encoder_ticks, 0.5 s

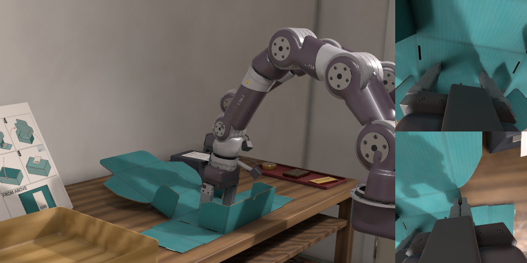R joints -17 53 7 69 -5 39 20, 607 -40 66, 23 1 -97, 0 -100 -1, 6. L joints -13 37 25 85 -3 26 13, 506 95 17, 12 0 -99, -4 -100 0, 94. Torso joints 633. Base. Camera -269 1376 503, 54 -82 -18, -83 -56 5
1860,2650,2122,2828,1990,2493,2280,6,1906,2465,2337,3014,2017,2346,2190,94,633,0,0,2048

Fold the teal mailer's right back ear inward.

1834,2528,2188,2989,1974,2412,2326,4,1907,2479,2342,3008,2010,2329,2204,94,633,0,0,2048
